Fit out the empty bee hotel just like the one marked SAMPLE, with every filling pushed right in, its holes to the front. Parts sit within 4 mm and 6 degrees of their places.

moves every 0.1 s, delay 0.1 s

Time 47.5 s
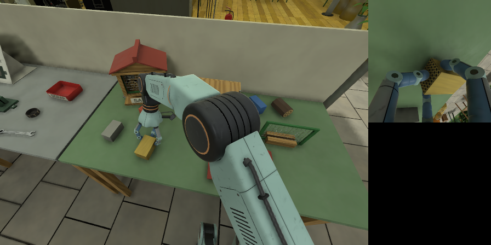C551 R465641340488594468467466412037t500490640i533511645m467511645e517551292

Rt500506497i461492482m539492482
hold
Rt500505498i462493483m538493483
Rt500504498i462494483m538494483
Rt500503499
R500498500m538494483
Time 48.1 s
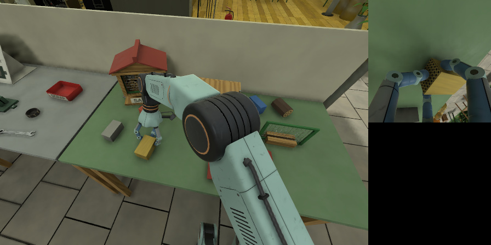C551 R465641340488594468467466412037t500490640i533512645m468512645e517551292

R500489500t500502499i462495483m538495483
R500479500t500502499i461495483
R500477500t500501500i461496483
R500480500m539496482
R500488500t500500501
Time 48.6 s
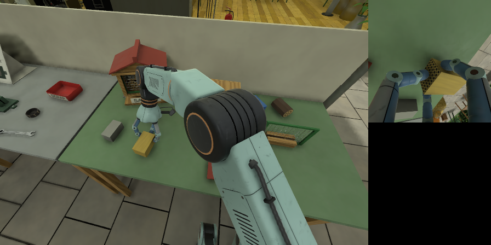C551 R465634340488594469467466412037t500490641i533512645m468512645e518549291

Rt500499500i461496482
Ri460496482m540496482
Rt500499500i460497482m540497482
R501500500500501500500t500499501
R504498499500506501500t500498502
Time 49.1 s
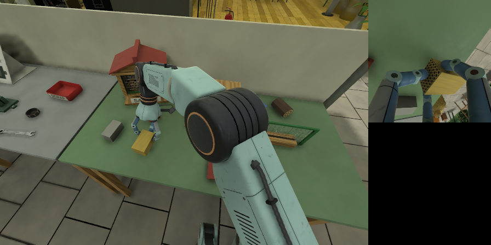C551 R465631340488594468467466412038t500488641i533513645m468513645e518548290

R509496499499512501500t500512492i467487484m533487484
R515495498499519500500
R518493496500525500500i466487484
R521492495500527501500t500509494i466489484m534488484
R521492496500528501500t500509495
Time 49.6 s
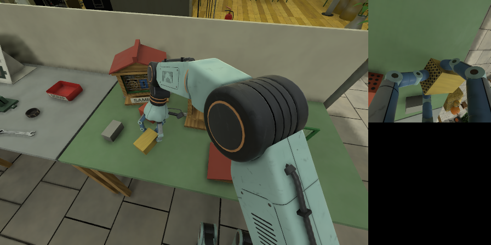C551 R470629339480594473444466424037t500490640i533511645m467511645e525539286

R521492497499528500500i465489484m534489484
R520491496499528500500
R520492495500528500500
R520492495500527501500t500509495m535490484
R520492496500527501500i465490484
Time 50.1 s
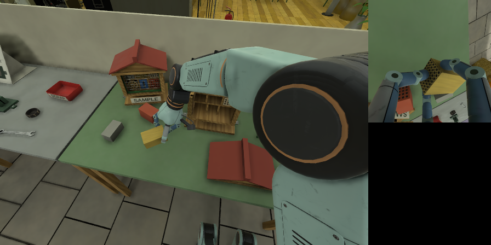C551 R482624337467594489412465468037t500490640i533511645m467511645e536526277

R520492496500528500500
R520492495500528500500
R520492495500528500500
R519492495500527500500
R519492496500527501500
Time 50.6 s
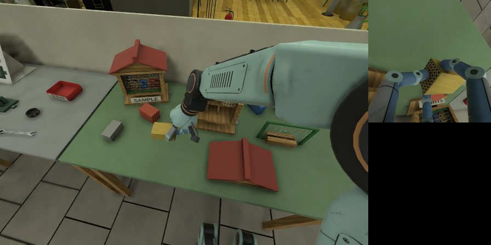C551 R493620335465593508408464517037t500490640i533511645m467511645e545516264

R519492496500528501500t500508495
R520492495500528500500i464491484m536491484
R519492495500528500500
R519492496500528500500t500508496
R518492496500528500500
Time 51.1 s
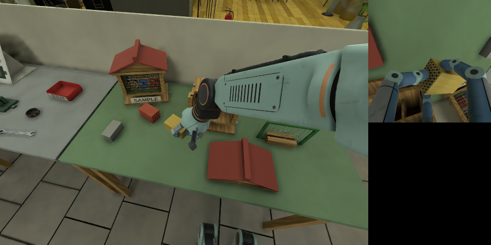C551 R504616333473593525430463561037t500490640i533511645m468511645e550510252

R518492496500528500500
R519492496500528500500
R518492496500528500500
R518493496500528500500i464491483m536491483
R518493496501528500500
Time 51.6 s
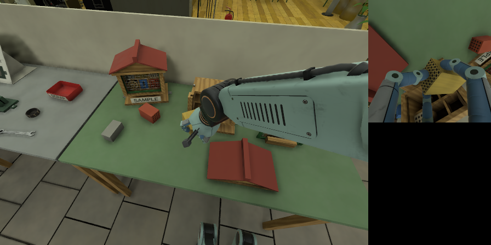C551 R515612331489593535470463588037t500490641i533511645m468511645e553507243

R519492496501528500500t500507496
R518493498500527500500i463491483
R516495507500523500500
R514497516500517500500m537491483
R511500524500509500500
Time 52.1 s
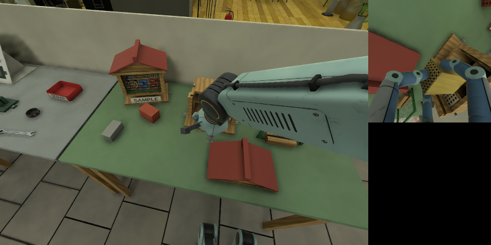C551 R525608333506593537514462592037t500490641i533511645m468512645e554507241

R508502527
R506502524
R504500517t500506497
R502499509i463492483
hold
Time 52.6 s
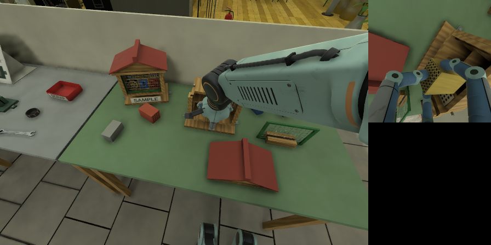C551 R529609344508593537518462591037t500490641i533511645m468512645e551509249

R500500500501501500500
hold
Ri462492482m537491482
Rt500506497
R500500501502499500500m538491482
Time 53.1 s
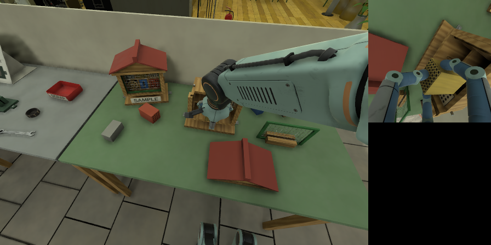C551 R529609344509592537519462590037t500490641i533512645m467511645e551509250

R500500502503499501500
R501500504t500505497
R502500506
R502500507
R502500509
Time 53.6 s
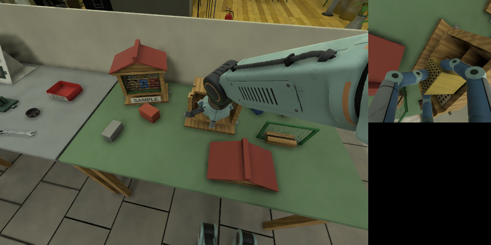C551 R529609346507592540519460590037t500489641i533512645m468511645e551509250

R502500512t500505498
R502500514
R502500509
hold
Rm538492482
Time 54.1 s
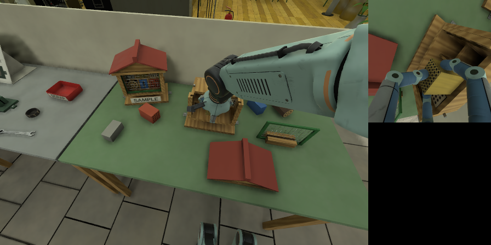C551 R530609352507592539519460590037t500489641i533512645m468511645e550511254

R500500500
Rt500490501i483498495m517497495
Rt500490498i512507500m488507500
Rt500491497
Rt500488499i512508500m488508500
Rt500491503i508506500m492507500
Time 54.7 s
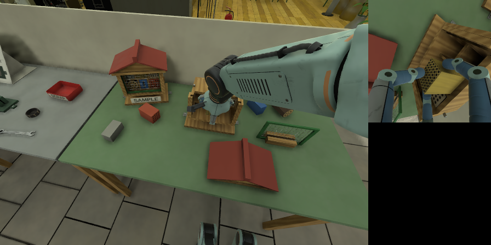C551 R530609352507591540519460590053t500480640i539516645m461515645e550511254

Rt500492506i499504501m501504501
Rt500496505i495502501m504503501
Rt500497503i494501501m505501501
Rt500498502m504500501
Rm502500501
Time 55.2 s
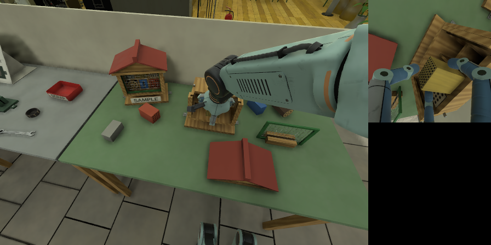C551 R530609352507591540519460590067t500470645i542522646m458522646e550511254

Ri499501500
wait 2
R498500490
R496500480500499499500
R494500476501497498500
R493502477501495496500
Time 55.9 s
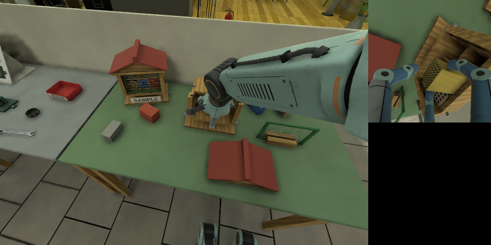C551 R530609349508591540518459590066t500468646i539523646m460522647e551510251

R492504483502490492500
R492505489504485488500
R492506491506484487500
R492506491508484488500
R493506491509484489500
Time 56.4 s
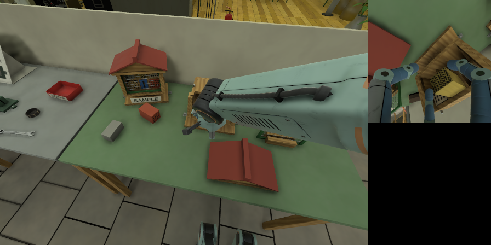C551 R526611339513587548492452588066t500468646i539523646m461522647e552508246

R494506493508486491500
R496505499506489493500
R498503506504493496500
R502502514
R504500520501499500500
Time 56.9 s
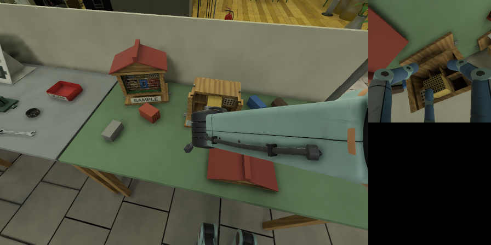C551 R523613338513577562465445576066t500468646i539523646m461522647e551508245

R505500524
R505500525
R506500525
R505499524
R504499521
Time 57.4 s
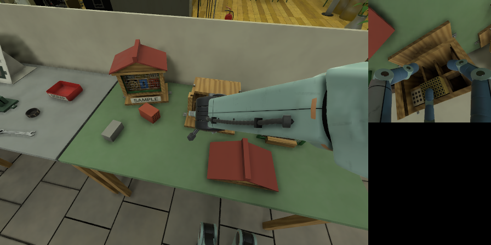C551 R525614351513577563464445575065t500468646i539523646m461522647e549510252

R504499517
R503500512
R502500509
hold
Rm500501500
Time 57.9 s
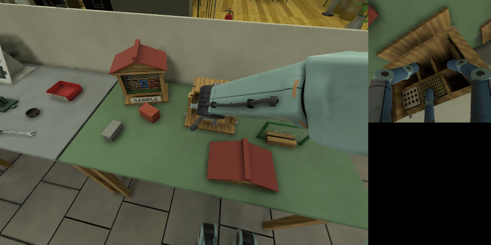C551 R527613359513577563464445575065t500468646i539523646m461522647e548512257

Rm498503500
Rm497504500
R500500499t500488500i499499500m499501500
R498500491t500477500i508504500m489506500
R496500480t500480500m488507500
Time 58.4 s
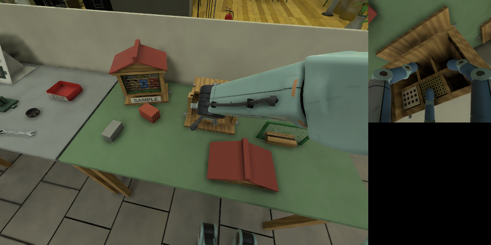C551 R527613359513577563464444575069t500462647i539523646m461523647e548512257

R493500468t500488500m492504500
R489500461m498501500
R481502468498496501500
R471506481497492503500
R458510494495487504500
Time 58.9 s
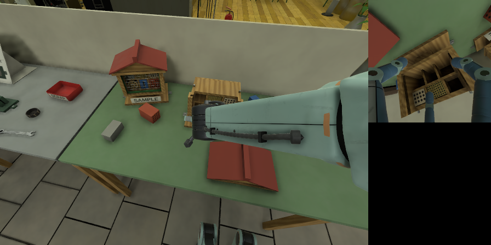C551 R522614344511577563463444574093t500446647i546527646m452527647e550509248

R447512503493483506500
R447511511493482506500
R453510516494483505500
R460509519495486505500
R467507521495488504500
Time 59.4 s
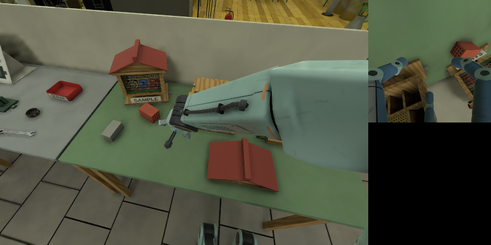C551 R493620346485584552446449567093t500446647i547527646m452527647e543513257

R471507523495489504500
R471507526496489504500
R470508532496488503500
R469509536495487503500
R470508537495488503500
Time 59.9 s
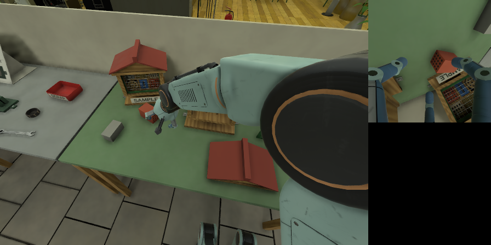C551 R476624360471587539435452559093t500446647i547527646m452527647e535522271

R474507534496490503500
R482505525497492502500
R489503516498495502500
R495501507
R499500502
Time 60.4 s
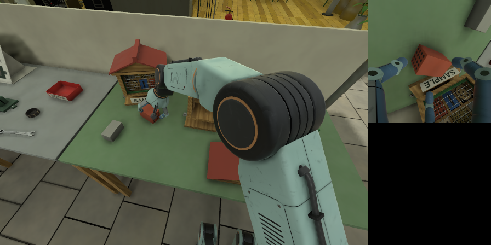C551 R465627374462588528429453553093t500446647i547527646m452527647e528537286

R500500500
hold
Rt500511500i502501501m499501500
Rt500517500
hold
hold
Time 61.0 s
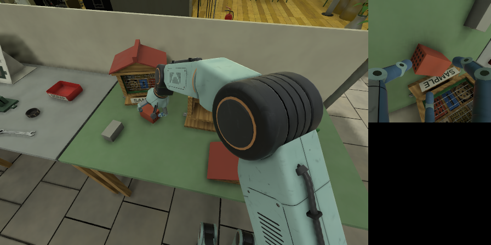C551 R465627374462588528429453552086t500458647i548528647m452528647e528537286

hold
hold
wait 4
R500509500500499500500t500512500i491495500m510494500
R500518500
R500524500t500513500i490495500m510494500
